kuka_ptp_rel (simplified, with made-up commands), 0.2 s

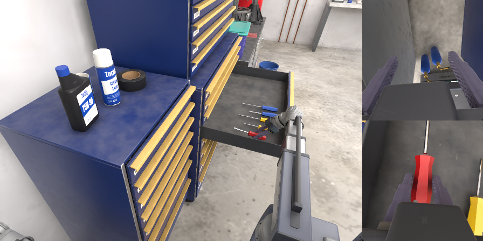R joints 91 86 90 36 -87 -99, 176 -762 45, 59 -7 -81, 8 -99 14, 30. L joints 0 156 186 0 -90 0, 792 170 0, 0 0 -100, 0 -100 0, 80. Torso joints 499. Camera 220 242 849, 29 -74 -61, -93 -37 0

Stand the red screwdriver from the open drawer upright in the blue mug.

R: PTP_REL {A1 -0.10, A2 0.0, A3 0.0, A4 2.23, A5 0.95, A6 -0.83}
R: GRIP(0.0)
